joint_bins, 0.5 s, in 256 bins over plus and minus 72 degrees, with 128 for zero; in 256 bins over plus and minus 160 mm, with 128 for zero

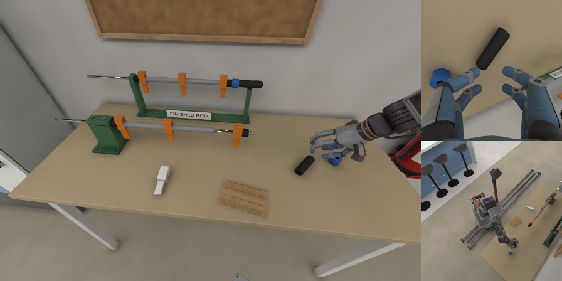R joints 2 37 105 48 40 -149, 879 97 90, 15 47 -87, -35 85 40, 38, tips 18 -27 147, 18 27 147, -18 27 146, -18 -27 146. Torso joints 386. Base. Head 30 44. Camera 292 230 561, 63 36 -69, 49 -87 0

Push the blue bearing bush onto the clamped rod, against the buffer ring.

130 127 131 105 97 135 78 128 128 128 128 128 128 128 128 128 128 128 128 128 128 128 128 128 128
